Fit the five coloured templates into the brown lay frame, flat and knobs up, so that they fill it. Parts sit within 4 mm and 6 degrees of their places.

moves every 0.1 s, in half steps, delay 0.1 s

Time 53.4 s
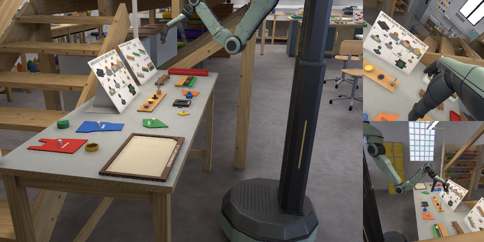C522 R491568747500600500402500520115t519487648i527625649m505626650r484626645e576567712

hold
Rm500498500
Ri497500500m500477498r500488501
Ri495500500m501448482r500451492
Ri493500499m502436455r502430465
Rm502455450r503441438
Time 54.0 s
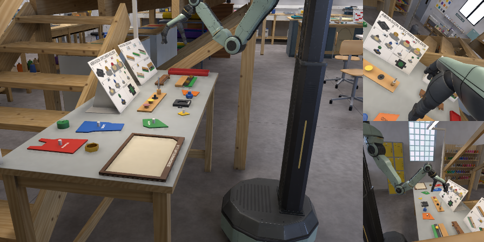C522 R491568747500600500402500520111t519487648i526625649m505610649r484617646e576567712

Rm502481465r503474446
Rm501496487r501495471
Rm500498492r500500491
Ri500501500m500500494
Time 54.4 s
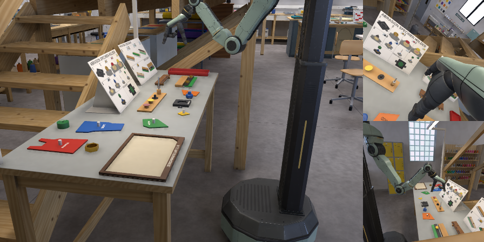C522 R491568747500600500402500520081t520487647i520621650m508553596r486548584e576567712

R500500500500502500500t500503501i500497500m500500496
R503500500500504500500t500507501i500493500
R508502497500514500500t500510501i500491500
R516504496500530500500t500511500i500491500
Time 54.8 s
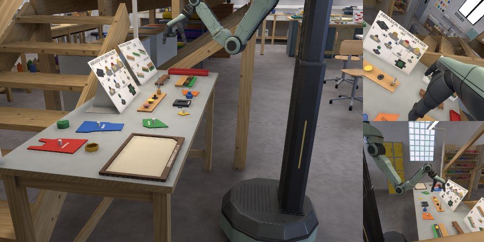C522 R491568748500600500402500521075t520490648i520617650m508553590r487548580e576567711

R523510494500544500500t500510500i500490500
R528518491500556500500t500510500i500490500
R532530493501564499500t500510500i500489500
R534544491501566499500t500511500i500489500
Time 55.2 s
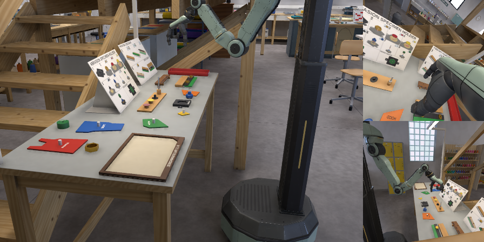C522 R495570747500600499411500546058t520502649i520605650m508553590r487548580e581570705

R534556491501566499500t500511500i500489500
R534566491501566499500t500510500i500489500
R532580493501568499500t500510500i500495500
R532590493501568499500t500499500i500499500
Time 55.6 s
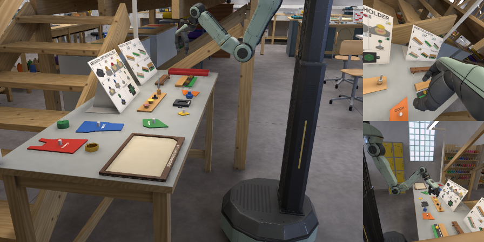C522 R503582745500600499450500586035t520517649i520590650m508553590r487548580e588575696

R532600493501566499500t500508499i501490498m500500498r500500499
R532610493501564499500t499500500i500498500m500499500r500501500
R532616493500562500500t500504500i499500500m500500501r500500501
R531622491500560500500t500505500i499497500m500500501r500500501
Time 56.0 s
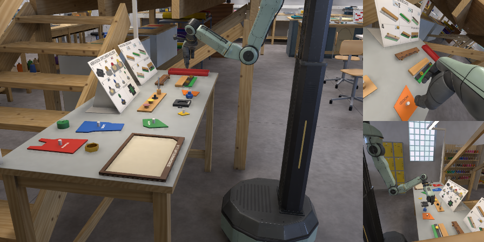C522 R510604743500600500498500600025t520524648i521583649m508552589r487548579e593577691

R527612493500552500500t501516497i501485497m500500497r500500497
R521592496500542500500t500501500i500501500m500501500r500500499
R514562497500528500500t500497501m500500501r500500501
R507534499500514500500r500500502
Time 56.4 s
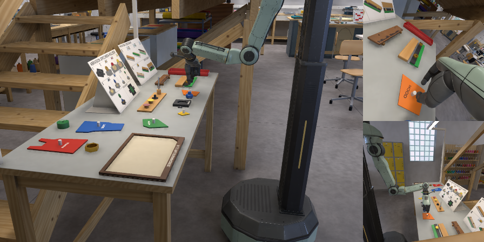C522 R517628742500600500538500593012t520533647i521577648m508552588r487549578e593577691

R503514500500506500500
Rt500499500
hold
hold
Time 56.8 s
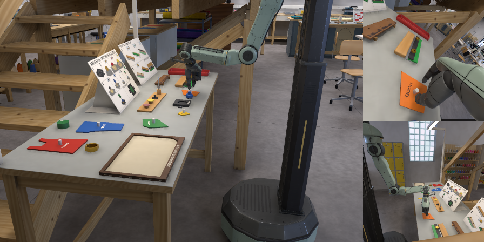C522 R518633741500600500544500590023t520527649i520586650m508552590r487549580e591576691

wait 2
R499498499
hold
R494494497500500497500
R490492496
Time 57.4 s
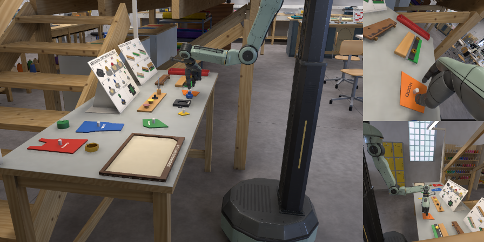C522 R517633741500600500544500590023t520526649i520586650m508552590r487549580e591576691

hold
R496498496
hold
R500500500
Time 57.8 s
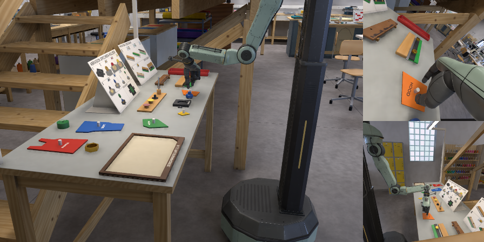C522 R516632740501600500544499590023t520526649i520586650m508552590r487549580e589576691

hold
hold
hold
R500512500501500499500t500504500i500498500
R501526501t500508500i500494500
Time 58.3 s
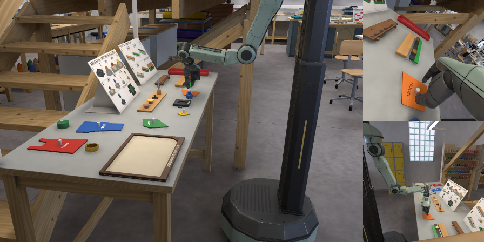C522 R516632741501600500544499590023t520526649i520586650m508552590r487549580e589576691

R503534500t500511500i501491501
R501534501t500511500i501489501
R501524501t500511500i501489500
R500514500t500504500i501493500
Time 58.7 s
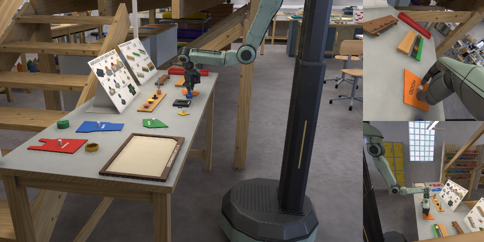C522 R516639741502600501544498590008t520537649i521577651m508552590r487549580e589576691

Rt500504500i501495500
Rt500502498i501495498m500500499r500500499
Rt501506498i501492497m500500497r500500497
Rt501508497i501491496m500500496r500500496
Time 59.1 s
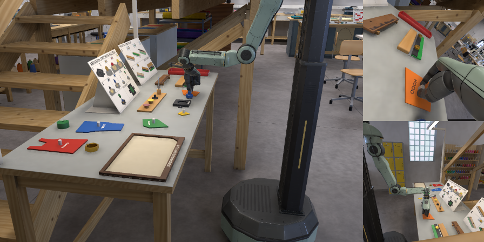C522 R516640741502600501544498590001t520542649i522571651m508552590r487549580e589576691

Rt501509497i501491497m500500496
Rt501509497m500500496r500500497
Rm500500496r500500497
Rm500500496r500500497
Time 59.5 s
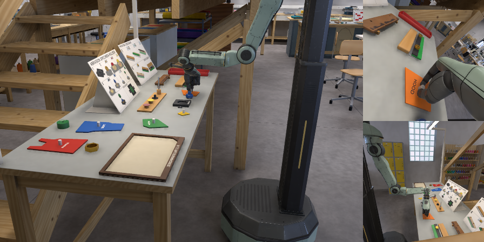C522 R516640741502600501544499590000t520542648i521570650m508552585r487549575e589576691

Rm500500496r500501497
Rm500500496r500501497
R500496500
R500490500m500501497r500501497
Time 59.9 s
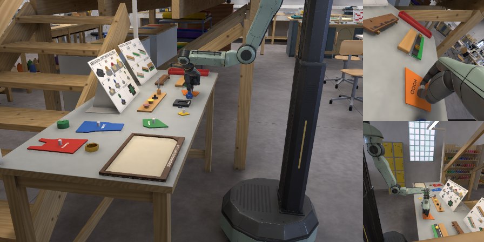C522 R516640741502600501544498590000t520542648i521570650m508553580r487549572e589576691

R500482500
R500476500
R500474500m500501499r500501498
R500478500
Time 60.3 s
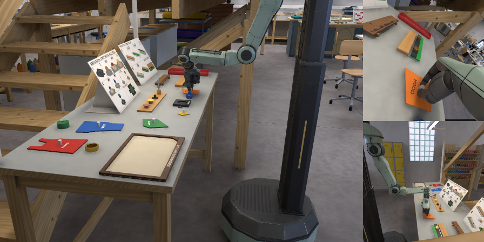C522 R516637741502600501544498590001t520542648i521570650m508554577r486550569e589576691

R500486500
R500492500
hold
hold
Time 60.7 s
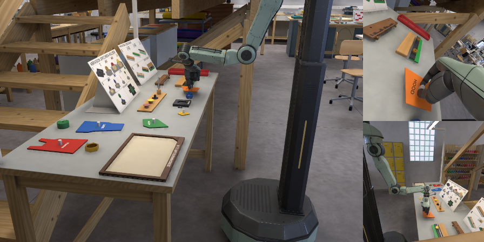C522 R516633741502600501544499590001t520542648i521570650m508555576r486551567e589576691

hold
R500494500
R500484500
R500466500
R500450500
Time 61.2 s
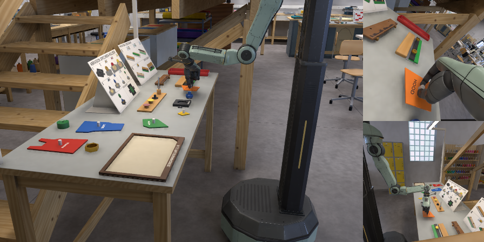C522 R516632741502600501544499590001t520542648i521570650m508555576r486551567e589576691

R500440500
R500442500
R500460500
R500480500
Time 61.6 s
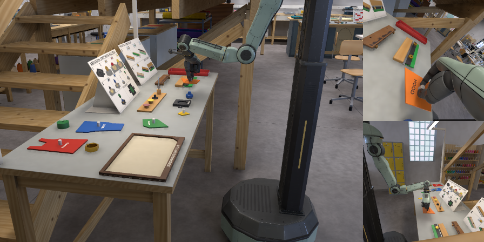C522 R516620741501600501544499590001t520542648i521570650m508555576r486551567e589576691

hold
hold
hold
R500498500 B500500502
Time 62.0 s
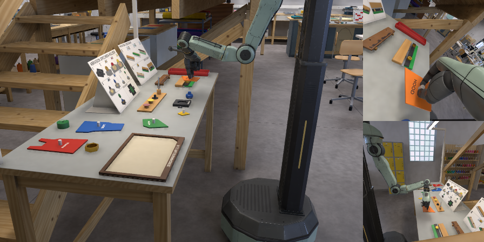C522 R516617741502600501544499590001t520542648i521570650m508555576r486551567e588575691

B500500510
B500500521
R499500499 B500500532
R499500496 B500500541
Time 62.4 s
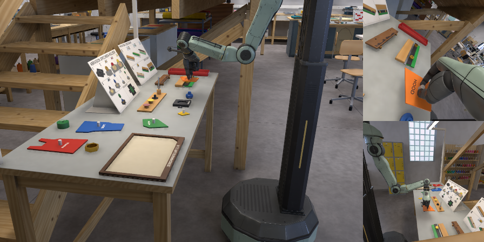C522 R514617735502600501540499592001t520542648i521570650m508555576r486551567e588575690

B500500548
B500500554
B500500559
B500500561
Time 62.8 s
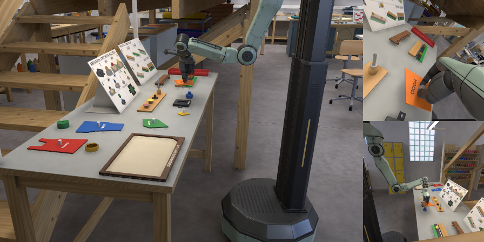C522 R507617715502600501526499597001t520542648i521570650m508555576r486551567e587575682

B500500562
B500500561
B500500557
B500500551
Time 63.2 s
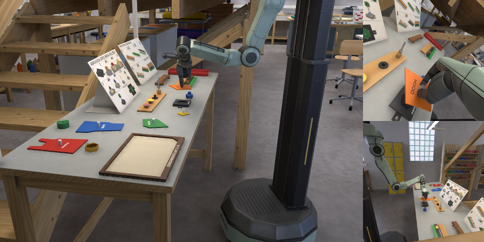C522 R503617692501600501509498600001t520542648i521570650m508555576r486551567e587575672

B500500545
B500500537
B500500527
B500500516
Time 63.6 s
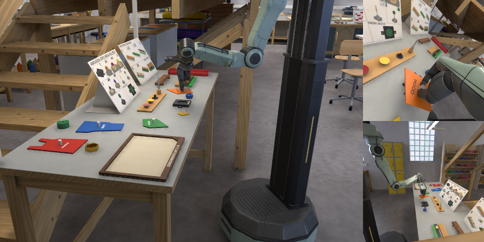C522 R502617671501600502494498600001t520542648i521570650m508555576r486551567e589575665

R500500503 B501500506
B509500500
B523500499
B536500500
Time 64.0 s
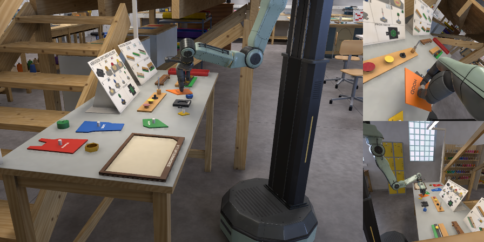C522 R501617669501600501492499600001t520542648i521570650m508555576r486551567e588575663

B543500500
R491504497t502508498 B546500500
B542500500
B532500500
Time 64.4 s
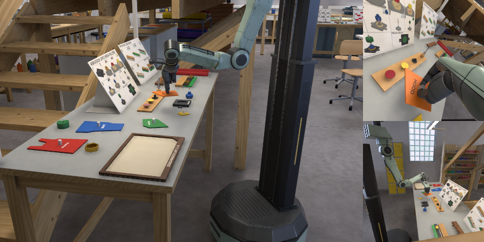C522 R481618662501600502492498600001t520542648i521570650m508555576r486551567e571575657

B519500500
hold
hold
R504496501500500503500
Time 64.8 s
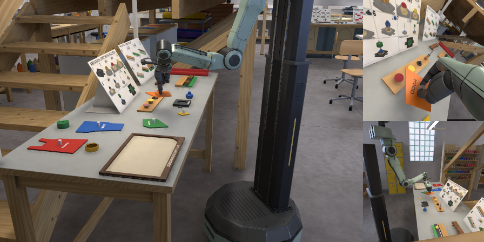C522 R475618660501600502492498600001t520542648i521570650m508555576r486551567e562575654

hold
hold
R499500496500498500500
R500500492500494500500
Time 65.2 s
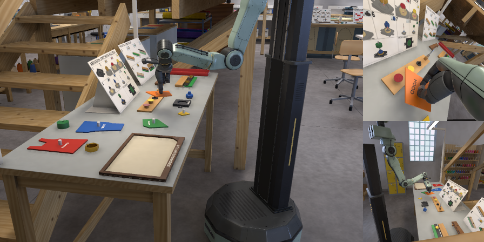C522 R475617660500600502492498600001t520542648i521570650m508555576r486551567e563576654

R498498479500482500500
R497498463500470500500
R492500445499456499500
R491502429499446499500
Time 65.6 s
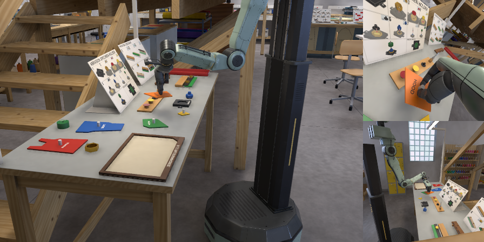C522 R475617653500600502475498597001t520542648i521570650m508555576r486551567e565576653

R489502422497442500500
R489504422497438500500
R489502422499436501500
R491502421499438501500
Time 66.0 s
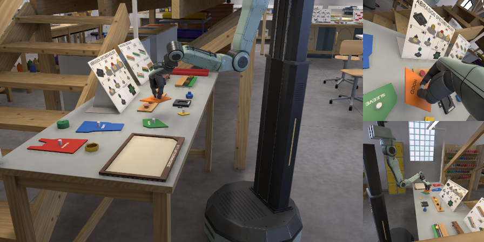C522 R473618638501600501439500579001t520542648i521570650m508555576r486551567e570577653

R491504421497438500500
R488506421497436500500
R488506421497436500500
R489506419494438500500
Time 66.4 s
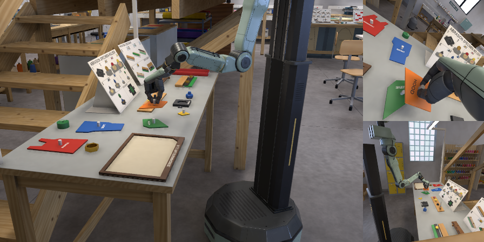C522 R470619621501600502409500542001t520542648i521570650m508555576r486551567e573578652

R488506421494438500500
R488506421496438501500
R489508422496438501500
R489508422497436500500
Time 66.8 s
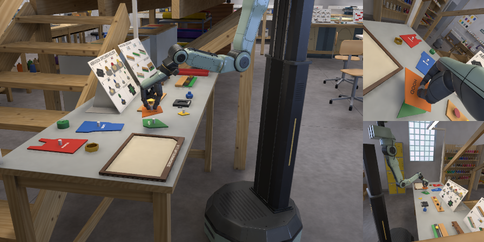C522 R468621601501600501401501490001t520542648i521570650m508555576r486551567e571577651

R488508421497438500500
R488508421496438501500
R488510421494438500500
R488510421494438500500
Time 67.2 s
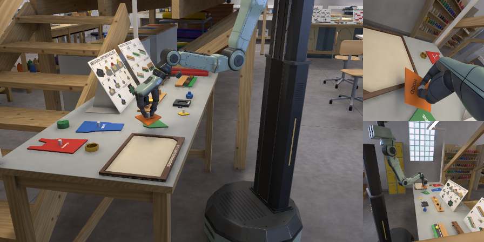C522 R466623586501600501414501450001t520542648i521570650m508555576r486551567e563575647

R488510424496438501500
R488512427497442500500
R491518438497450500500
R491526452497462500500
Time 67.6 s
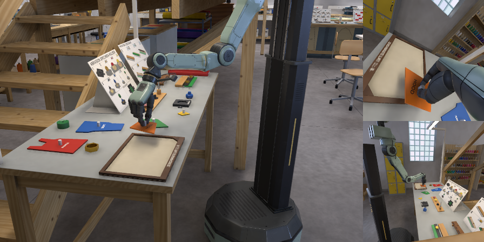C522 R463626567501600500449500414001t520542648i521570650m508555576r486551567e550568639

R495540470497476500500
R498548487497488500500
R500540497497496500500
R500522500
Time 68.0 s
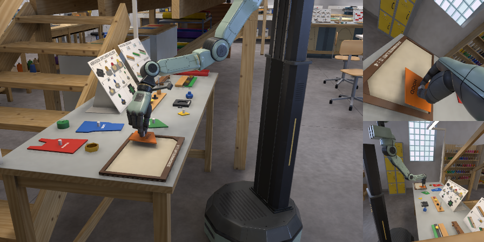C522 R462634561501600499464500407001t520542648i521570650m508555576r486551567e541561634

R500510500
hold
hold
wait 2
R499500499503498500500
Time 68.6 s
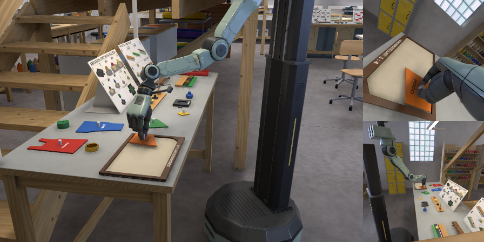C522 R462637561501600498464499407001t520542648i521570650m508555576r486551567e541560634

R497502497
R497506497503498500500
R500512500
R499510501
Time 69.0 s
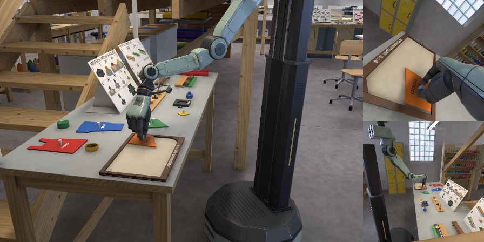C522 R462638561501600500465500406001t520542648i521570650m508555576r486551567e539559632

R496504504
R496502507
R494502509
R494504509
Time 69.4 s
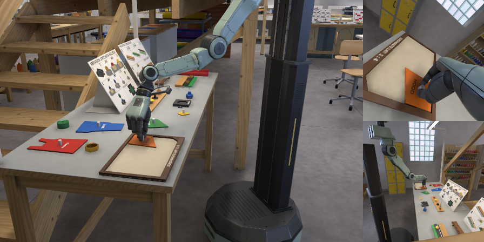C522 R461639561501600500465500406001t520541648i522570650m508555576r486551567e538558632

hold
hold
R501506501
R503506500
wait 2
Rt501505499i501496499
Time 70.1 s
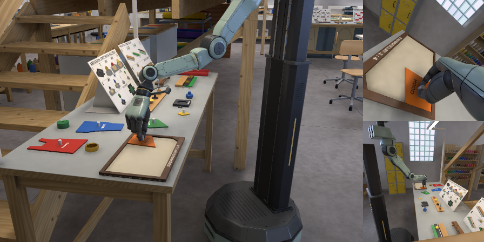C522 R460639562500600500465500406001t520541648i522570650m508555576r486551567e538558633

R501506501501498499500t500501500i500500501
Rt500499500i500501500
hold
R501506501500502500500t500499500i500502500
Rt500499500
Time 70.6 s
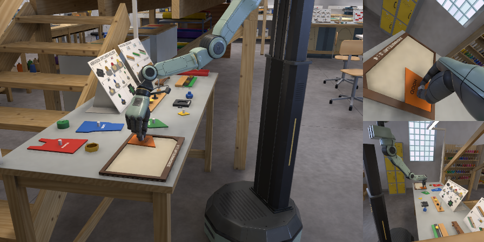C522 R460639562501600500466500406003t520540649i522570650m508554576r486551567e538558632

R501504501t500495500i499507500m500500501r500500501
R501502501t500490500i498512500m500501504r500498506
R500496500t500485500i497517500m500498508r500497508
R500486500t500485499i498517499m500496507r500497508
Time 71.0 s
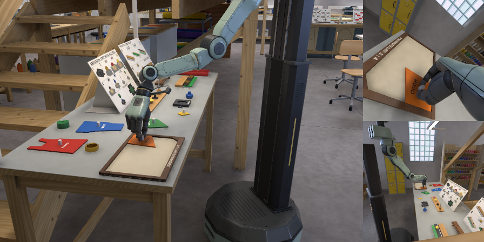C522 R461639562501600500465500406010t520536648i521576650m508555577r487551569e538559633

R501464501501504499500t500494500i499508500m500499507r500499506
R501446507501508499500t500501500i500499500m500500506r500500504
R503448517500518500500r500501503
R505462527500532500500
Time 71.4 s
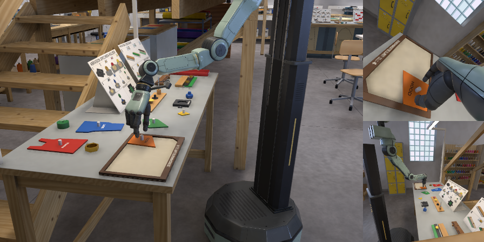C522 R461632563501600500462501407028t520524648i519590650m508552587r487548578e541561634

R507482538500546500500i500498500r500500501
R509494548501556501500
R510500552503562500500
R509500554503564500500
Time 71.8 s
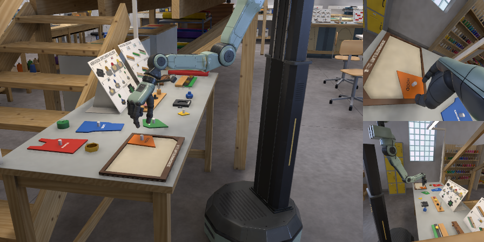C522 R462627571501600500434500424024t520526648i519587650m508552589r487548580e552569640

R509502554501564501500
R509502554501564501500
R509502554503564500500
R509502554503566500500
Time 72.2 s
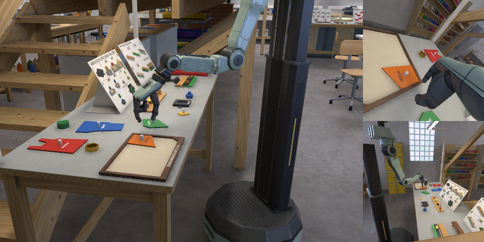C522 R464627581501600500409500459024t520526648i519586650m508552589r487548580e563574644

R509502554503566500500
R509502554503564500500
R509500554503564500500
R509500554503564500500
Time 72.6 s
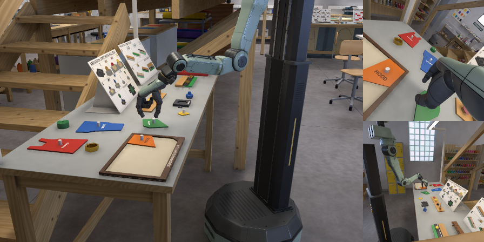C522 R466627595501600500401501513024t520526648i519586650m508552589r487548580e567575645

R509500554503564500500
R508500552503562500500
R508502547503556500500
R507504538501548499500
